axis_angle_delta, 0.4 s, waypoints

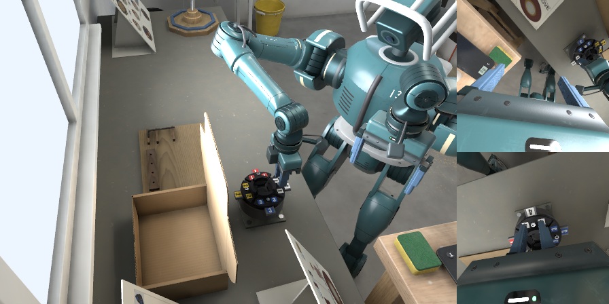R 406 -73 127, 0 0 -100, 59 81 0, 24. L 402 151 322, 0 0 -100, 0 -100 0, 110. Base. Camera 985 250 878, -52 -47 -71, -68 74 2

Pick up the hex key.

right position: -1.4 -5.2 2.3; rotation: 0.03 0.01 -1.00 19.7
left position: 0.0 0.0 0.0
